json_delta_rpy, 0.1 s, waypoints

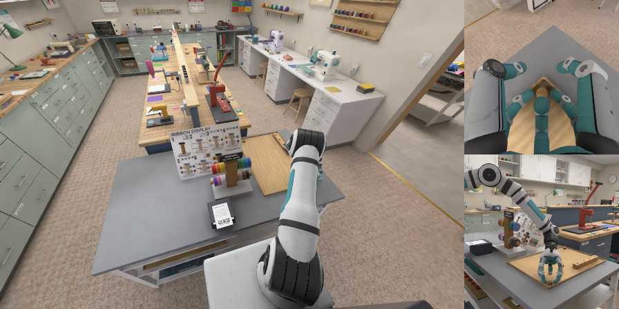R 470 -485 29, -49 -51 -71, -3 82 -57, 50, tips 0 -53 147, 50 -17 147, 14 20 147, 13 -17 94, -22 -7 146. Base. Camera 21 162 844, 67 -20 -71, -28 -96 0

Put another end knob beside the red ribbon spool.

{"arm": {"position": {"x": -0.3, "y": -0.2, "z": -0.9}, "rotation": {"roll": 0.1, "pitch": 0.0, "yaw": 0.0}, "thumb": {"thumb_x": 0.0, "thumb_y": -0.3, "thumb_z": 0.2}, "index": {"index_x": 0.3, "index_y": 0.0, "index_z": -0.1}, "middle": {"middle_x": -2.0, "middle_y": -2.0, "middle_z": 0.0}, "ring": {"ring_x": 0.1, "ring_y": 0.0, "ring_z": -0.3}, "little": {"little_x": 1.5, "little_y": 1.7, "little_z": -0.4}}, "base": {"forward": -0.1, "left": 0.5, "turn_left": 0.0}}
